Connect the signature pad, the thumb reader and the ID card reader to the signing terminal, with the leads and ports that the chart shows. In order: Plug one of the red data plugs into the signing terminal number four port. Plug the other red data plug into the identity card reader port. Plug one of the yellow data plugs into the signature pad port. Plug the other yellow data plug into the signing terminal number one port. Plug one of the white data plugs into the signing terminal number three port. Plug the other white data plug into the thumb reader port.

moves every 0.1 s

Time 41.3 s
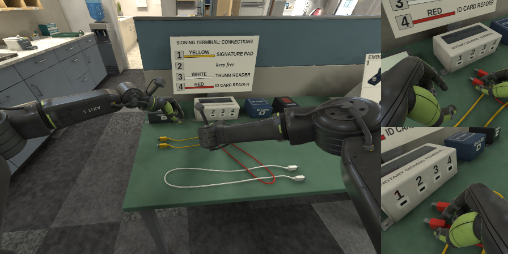C539 R525608379471572563589496546002t516534625i516559626m506544575r490540566l479539559e575543303 L494588373560580489482500402015t515475624i515433625m506456575r490460566l479461559e403549304 E505539

Rt500511496i502489496m500500497r500500497l500500498
R500498499500499500500t500509497i502491497
R500494499500498500500t500508498i501492498m500500497r500500497l500500497
R499492499500494500500m500500497r500500497
R497494499500489500500m500500497r500500497l500500498
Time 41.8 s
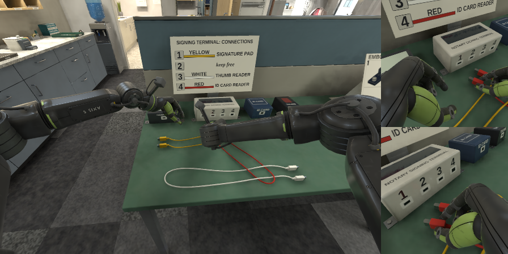C540 R524606378467572561585496552001t515535625i516558626m506544570r490540561l479540556e577542302 L494588373560580489482500402015t515475624i515433625m506456575r490460566l479461559e403549304 E505539

R496498498500485501500m500500497r500500497l500501498
R496499498500483501500
R496499499501483500500m500500497r500501498l500501498
R495499499501483500500m500500497l500501498
R495499498500483500500
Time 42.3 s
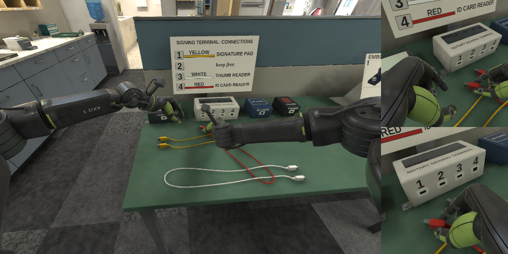C540 R520606378449572548565496576001t515534625i516558626m506544566r490541558l478541553e585541299 L494588373560580489482500402015t515475624i515433625m506456575r490460566l479461559e403549304 E505539

R495498498500483500500t500509497r499501499
R495498499500483500500t500508498i501493498
R495499499500483500500
R495500499500483500500e510504496
R495500499499483500500e509507497
